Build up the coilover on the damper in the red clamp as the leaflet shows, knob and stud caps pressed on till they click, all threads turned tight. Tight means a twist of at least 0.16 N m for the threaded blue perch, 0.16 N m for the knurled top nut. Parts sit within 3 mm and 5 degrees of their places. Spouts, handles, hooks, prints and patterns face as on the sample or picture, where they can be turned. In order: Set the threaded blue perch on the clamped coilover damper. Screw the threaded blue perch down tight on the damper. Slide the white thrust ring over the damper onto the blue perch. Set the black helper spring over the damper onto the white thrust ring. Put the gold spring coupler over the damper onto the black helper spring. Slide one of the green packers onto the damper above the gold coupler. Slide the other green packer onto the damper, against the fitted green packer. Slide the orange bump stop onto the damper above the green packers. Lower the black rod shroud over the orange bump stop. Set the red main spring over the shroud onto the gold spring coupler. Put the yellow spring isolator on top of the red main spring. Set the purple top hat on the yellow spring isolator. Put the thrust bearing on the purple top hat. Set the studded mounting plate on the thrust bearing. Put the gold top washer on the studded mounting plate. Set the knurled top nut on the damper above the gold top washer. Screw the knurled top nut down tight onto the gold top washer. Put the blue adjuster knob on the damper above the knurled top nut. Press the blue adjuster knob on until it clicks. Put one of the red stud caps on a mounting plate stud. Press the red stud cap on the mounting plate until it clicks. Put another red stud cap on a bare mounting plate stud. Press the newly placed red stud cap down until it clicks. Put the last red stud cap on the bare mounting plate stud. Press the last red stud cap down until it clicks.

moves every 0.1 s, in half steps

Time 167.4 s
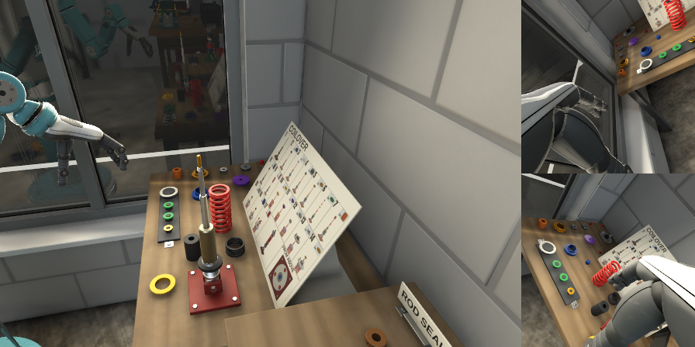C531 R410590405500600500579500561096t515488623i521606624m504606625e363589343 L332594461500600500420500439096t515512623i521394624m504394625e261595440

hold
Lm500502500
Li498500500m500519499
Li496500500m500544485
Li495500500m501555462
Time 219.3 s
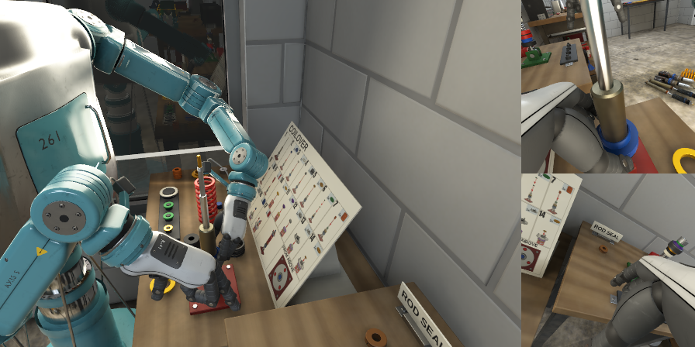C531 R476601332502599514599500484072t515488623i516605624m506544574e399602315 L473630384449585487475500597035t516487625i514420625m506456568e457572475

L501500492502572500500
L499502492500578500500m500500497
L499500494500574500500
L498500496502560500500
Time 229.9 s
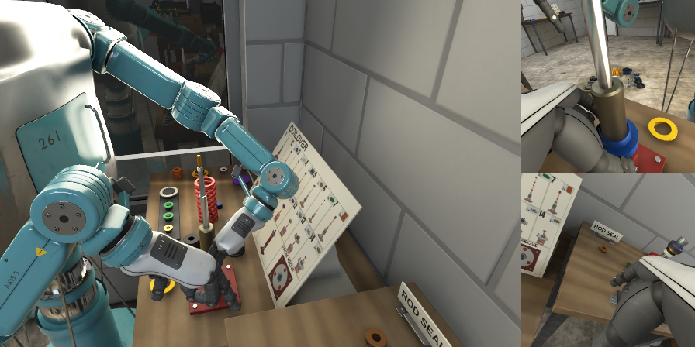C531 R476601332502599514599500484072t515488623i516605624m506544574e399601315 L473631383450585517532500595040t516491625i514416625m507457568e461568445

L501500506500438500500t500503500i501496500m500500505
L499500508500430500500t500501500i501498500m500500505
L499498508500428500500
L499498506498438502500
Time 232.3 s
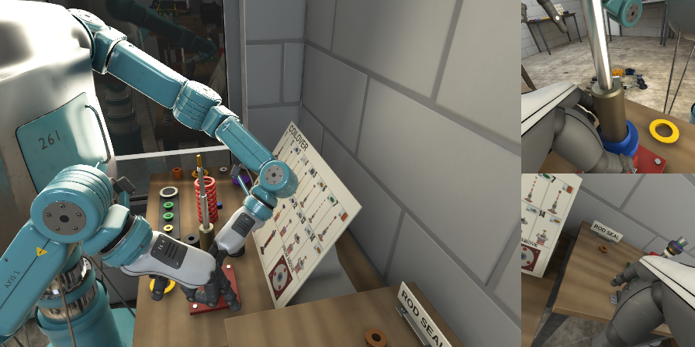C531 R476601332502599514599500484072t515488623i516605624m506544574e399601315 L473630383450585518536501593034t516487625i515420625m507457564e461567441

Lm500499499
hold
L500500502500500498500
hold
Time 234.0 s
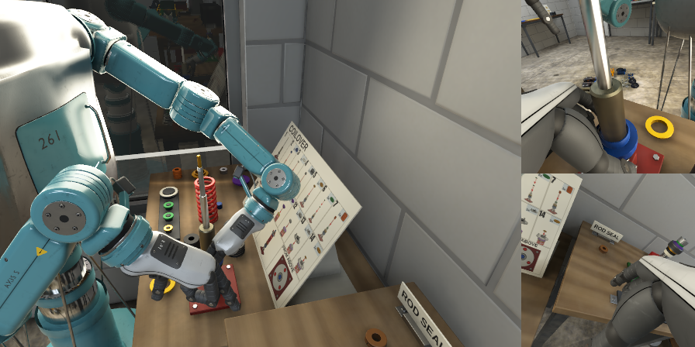C531 R476601332502599514599500484072t515488623i516605624m506544574e399601315 L473630383452585521540500592045t515494625i515412625m507456571e460566439

L500502502500480500500i500501500
L502502504500462500500m500500502e507514582
L503502506500446500500
L499500508500434500500
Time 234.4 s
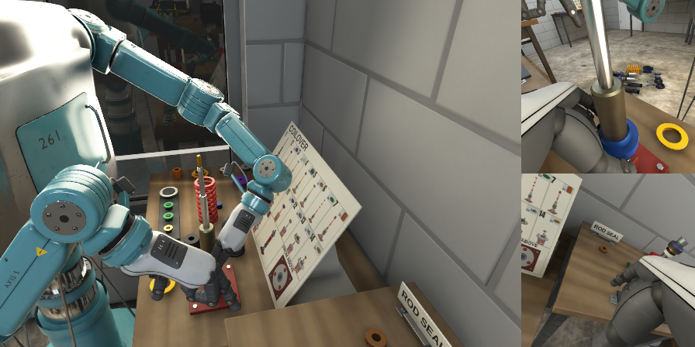C531 R476601332502599514599500485072t515488623i516605624m506544574e399601315 L473631383448585506510499599045t515494625i515412625m507456574e461569454

L499500508498430500500
L499498506498434500500e483506601
L498498504498446502500
L496498502498462502500t500497500i500504500
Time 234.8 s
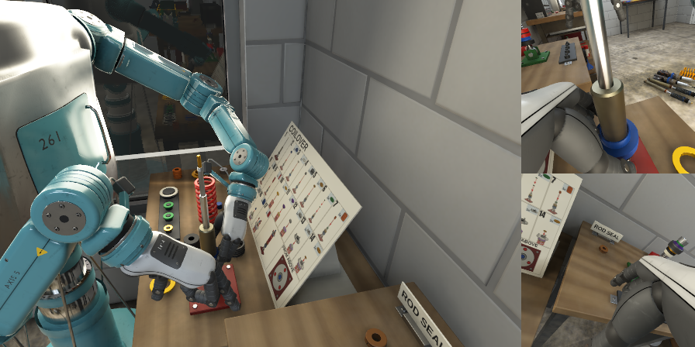C531 R476601332502599514599500484072t515488623i516605624m506544574e399602315 L473631384450585483467500594045t515494625i515413625m507457574e458571475

L498498500498482500500i500505500
Lt500497500
L500500500t500497500i500505500
Lt500497500i500505500
Li500501500
Lt500501500i500499500
Lt500493499i501509499m500500499
Lt501481498i502521497m500500497
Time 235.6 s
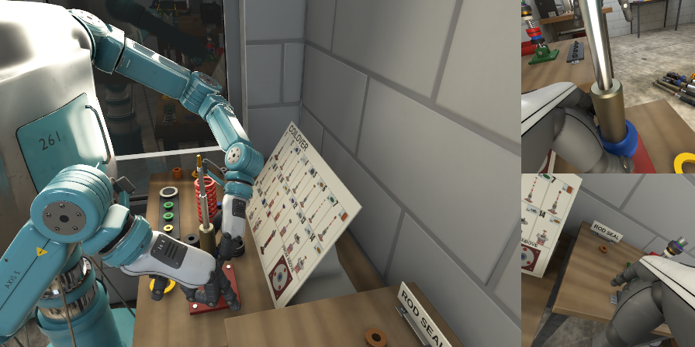C531 R476601332502599514599500484072t515488623i516605624m506544574e399602315 L473630384451585480463500593036t516488624i515419625m507456573e458571478

Lt502471495i503530494
L500500500500504500500m500500497
L502500498500520500500t501470494i503531493m500500497
L502502496502538500500m500500497
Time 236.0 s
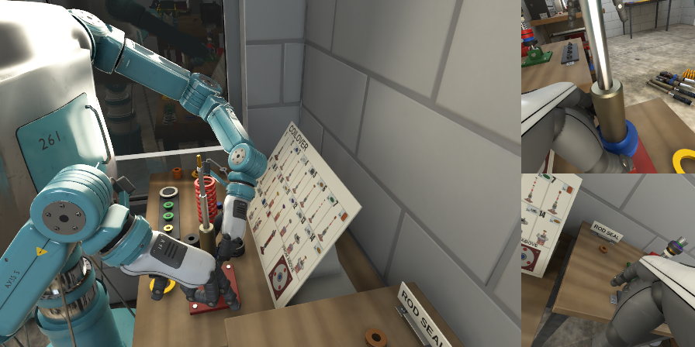C531 R476601332502599514599500484072t515488623i516605624m506544574e399602315 L473630384450585483468500595034t516487625i515420625m507456570e458571475

L502502496502554500500m500500497
L501502494500566500500
L501502494500570500500m500500497
L499502494500566500500t501482497i502519497m500500499
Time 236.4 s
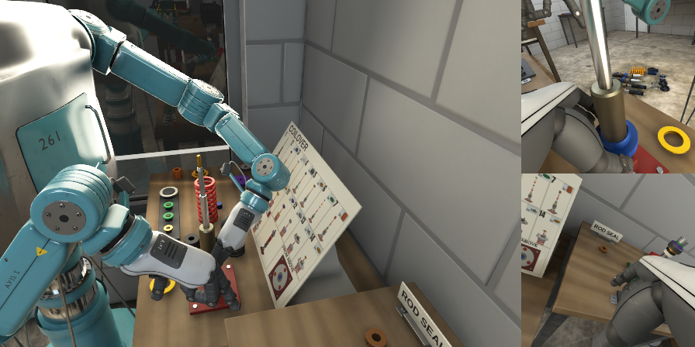C531 R476601332502599513599500484072t515488623i516605624m506544574e399602315 L473631383448585509518500598034t516487625i515420625m507456566e461570456

L500502496500554500500t500497500i500503500m500500501
L500500498502538498500t500501500i500499500
L500500500502520498500t499501500i500499500
L500502500502502500500t499502500i500499500
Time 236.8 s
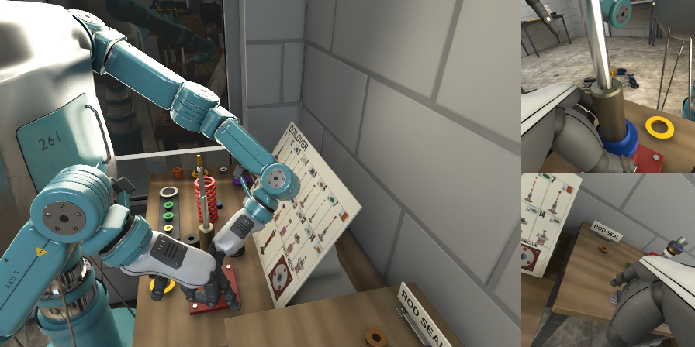C531 R476601332502599514599500484072t515488623i516605624m506544574e399602315 L473631383451585521540500592037t516489625i515417625m507456567e461567439

L500502502500480500500t499502500i500499500e507504542
L502502504500462500500t499506500i500494500m500500502
L503500508500444500500t500504500i501495500m500500504
L501500508500434500500m500500505
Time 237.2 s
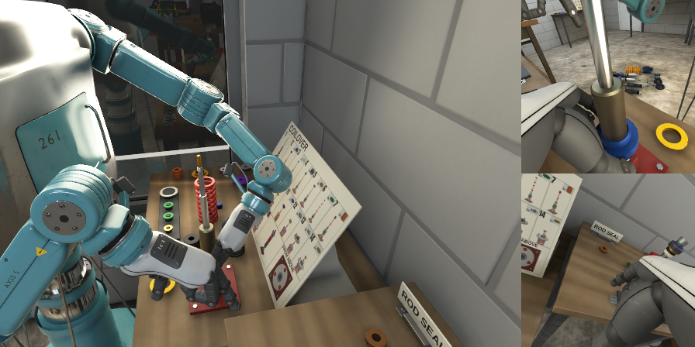C531 R476601332502599514599500485072t515488623i516605624m506544574e398601315 L473631383447585506510499599045t515494625i515413625m507457570e461569453

L499500508500430500500m500500504
L499498506498434500500m500500503e483504603
L498498504498446500500
L498498502498462500500t500496500i500505500
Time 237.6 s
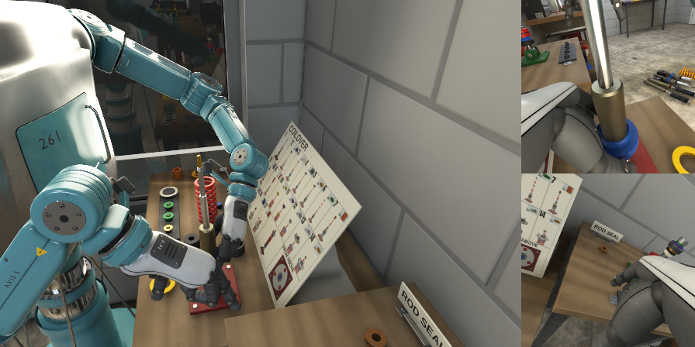C531 R476601333502599514599500485072t515488623i516605624m506544574e399602315 L473631384450585485471500596045t516494625i515412625m507457574e459570474

L498498500498480500500
Li500505500
Lt500497500i500505500
Lt500497500i500505500
Lt500497500i499500500
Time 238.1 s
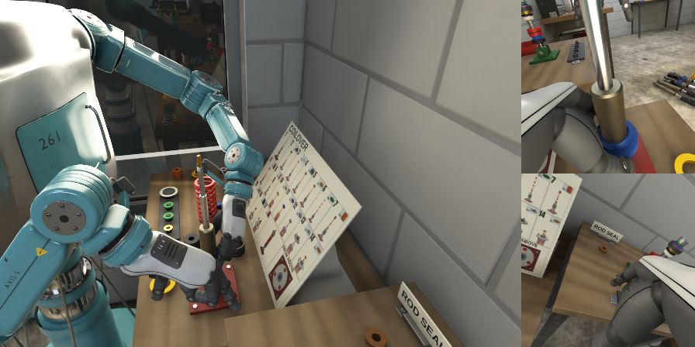C531 R476601332502599514599500484072t515488623i516605624m506544574e399602315 L473630384451585480462500593036t515489625i515419626m507456574e458570478

Lt500498500i500503500
Lt500487499i501514499m500500498
Lt501477496i502525495m500500497
Lt502472495i503529493m500500497
L500502500500506500500m500500497
L502500500500520500500t502470494i503530493m500500497
L502502498502538500500m500500497
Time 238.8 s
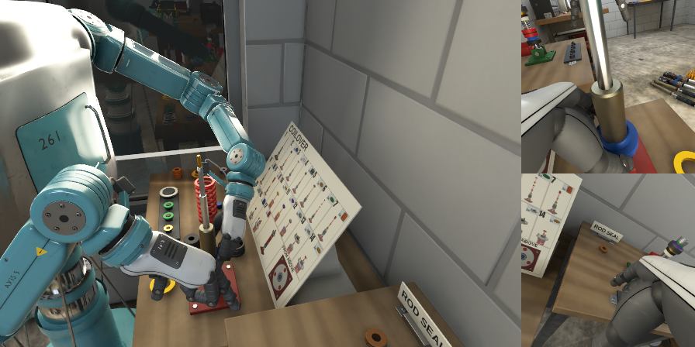C531 R476601332502599514599500484072t515488623i516605624m506544574e399602315 L473631383450585483468500595034t516488624i515421625m507456569e458571475

L502502496502556500500m500500497
L501502494502566500500
L501502494500570500500m500500497
L500500496500566500500t500482497i502519497m500500499
